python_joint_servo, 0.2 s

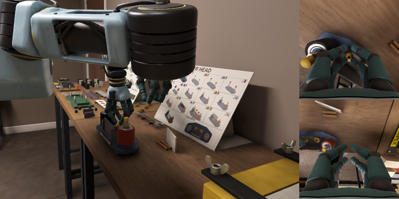R joints 80 60 -66 129 -84 105 -24, 364 -199 205, 0 0 -100, 5 -100 0, 6, tips 19 -11 131, 19 11 131, -19 11 131, -19 -11 131. L joints 108 17 -119 118 -90 67 46, 360 42 74, 10 9 -99, 62 -79 -1, 7, tips 19 12 131, 19 -11 131, -19 -11 131, -19 12 131. Torso joints 734. Base. Camera 62 -745 334, 46 86 -21, 88 -47 3
right.servo_j([1.396, 1.055, -1.153, 2.260, -1.471, 1.825, -0.419])
right.gripper.move(0.006)
right.move_thumb(0.019, -0.011, 0.131)
right.move_index(0.019, 0.011, 0.131)
right.move_middle(-0.019, 0.011, 0.131)
right.move_ring(-0.019, -0.011, 0.131)
left.servo_j([1.892, 0.305, -2.074, 2.065, -1.576, 1.176, 0.795])
left.gripper.move(0.007)
left.move_thumb(0.019, 0.012, 0.131)
left.move_index(0.019, -0.011, 0.131)
left.move_middle(-0.019, -0.011, 0.131)
left.move_ring(-0.019, 0.012, 0.131)
torso.move(0.734)
base.move(0.000, 0.000, 0.000)

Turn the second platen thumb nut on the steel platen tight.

right.servo_j([1.395, 1.055, -1.154, 2.259, -1.471, 1.825, -0.419])
right.gripper.move(0.007)
right.move_thumb(0.019, -0.012, 0.131)
right.move_index(0.019, 0.012, 0.131)
right.move_middle(-0.019, 0.012, 0.132)
left.servo_j([1.881, 0.300, -2.093, 2.074, -1.627, 1.149, 0.719])
